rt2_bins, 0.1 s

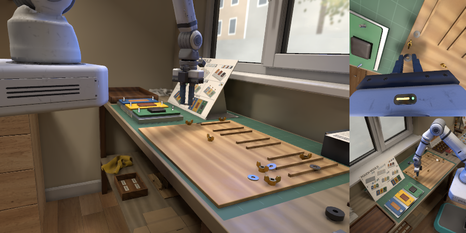R 536 15 103, 0 0 -100, 25 -97 0, 23. Base. Camera -95 -633 270, 64 73 -24, 76 -65 5

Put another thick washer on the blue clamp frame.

0 134 147 128 128 128 128 254 128 128 128
